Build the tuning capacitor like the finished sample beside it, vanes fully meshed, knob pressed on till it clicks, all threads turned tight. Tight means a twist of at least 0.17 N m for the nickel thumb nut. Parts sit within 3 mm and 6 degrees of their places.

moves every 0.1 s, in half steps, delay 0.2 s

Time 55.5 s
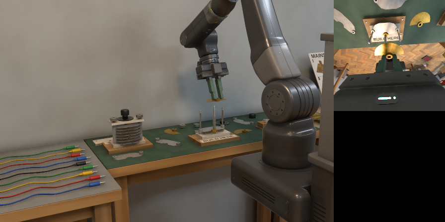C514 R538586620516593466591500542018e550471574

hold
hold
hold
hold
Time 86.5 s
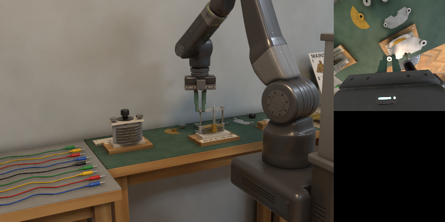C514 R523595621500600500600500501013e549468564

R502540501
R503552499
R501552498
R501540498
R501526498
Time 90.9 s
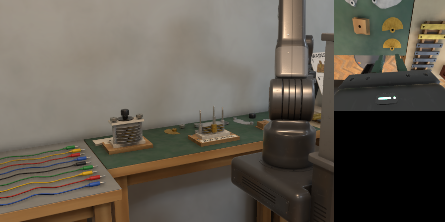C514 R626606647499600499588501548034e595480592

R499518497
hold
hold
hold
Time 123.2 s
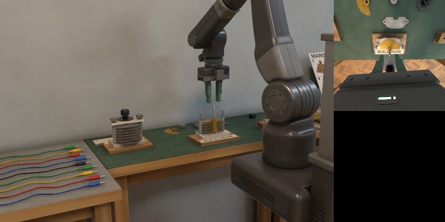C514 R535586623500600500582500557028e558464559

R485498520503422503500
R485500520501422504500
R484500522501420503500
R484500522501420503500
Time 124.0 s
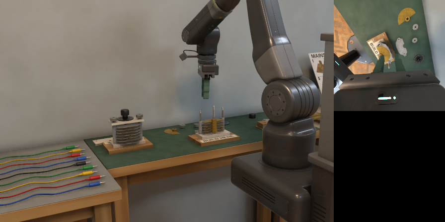C514 R528585632495600498480501598028e554467567

R485498518499420502500
R487500519499420502500
R487506519497422501500
R487516521497422501500
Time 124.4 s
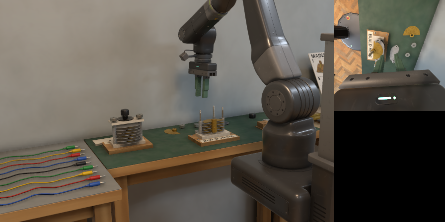C514 R525585637495600495429500571028e551470571

R487542519497424501500
R488568517497428501500
R491588514497446501500
R496596507499466502500
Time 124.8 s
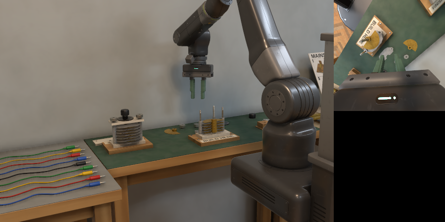C514 R522592641499600491402501522028e546476580

R499586502499482502500
R503566499
R503534499
R501510498
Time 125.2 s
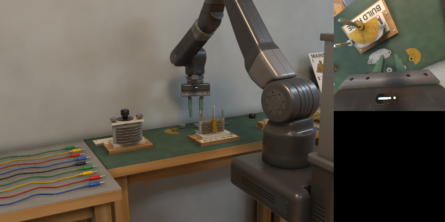C514 R521611643500599489400500499028e539485590

R501498498502500501500
hold
hold
R503522499
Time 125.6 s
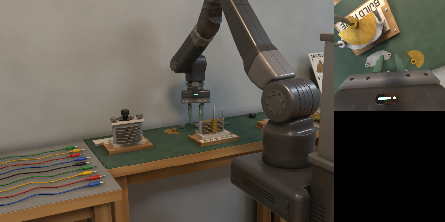C514 R521614643500599490400500499028e539486590

R504544499
R504546499
R502532501
R501516498
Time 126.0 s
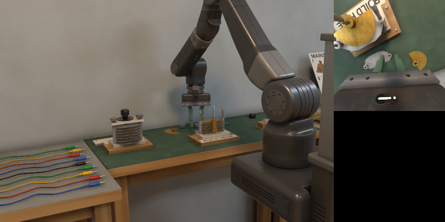C514 R521620643500599489400500499028e537490594

R501504498
hold
R503498499500500500472
hold
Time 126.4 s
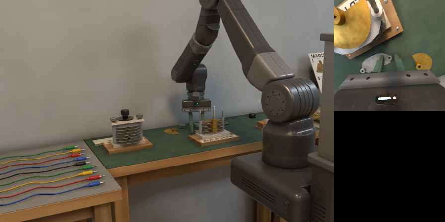C514 R521623643500599490400500499028e536491595

hold
hold
R501500498
hold
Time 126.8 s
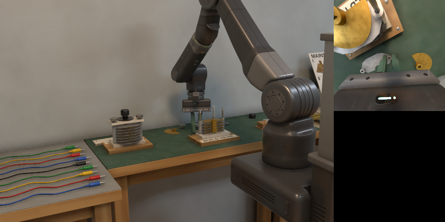C514 R521623643500599490400500499013e537491595

hold
R501472498
R501442498
R501412498500502500500
R503398497500506500500
R506390496500518500500
R508394494500534500500
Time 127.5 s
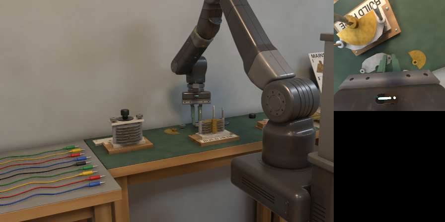C514 R521609643500599490400500500013e542482587

R513412492500554500500
R516434489500568500500
R520460485498576499500
R522480486498578499500
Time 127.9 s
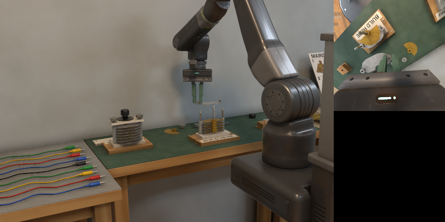C514 R524588642496600491407500537013e549473577

R521492488500578500500
R519496487500578500500
R520498485500578500500
R521500488501578498500
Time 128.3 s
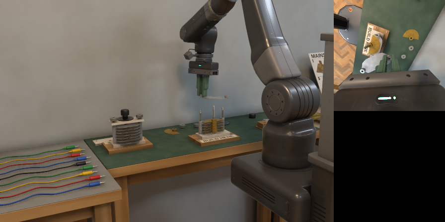C514 R527585640492599493436500577013e554470572

R521500488501578498500
R521498488500578500500
R523498489500578500500
R523498489500578500500
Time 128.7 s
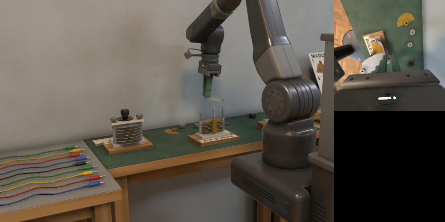C514 R532585637490599500496500600013e557467568

R521498488500578500500
R522498486500580500500
R523500487500580500500
R523498487500578500500
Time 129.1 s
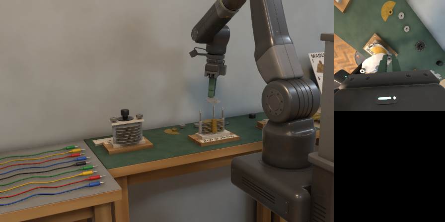C514 R537585635491599505552500585013e559465564

R523500487500578500500
R523498489500578500500
R523498489501576498500
R521502488500570500500
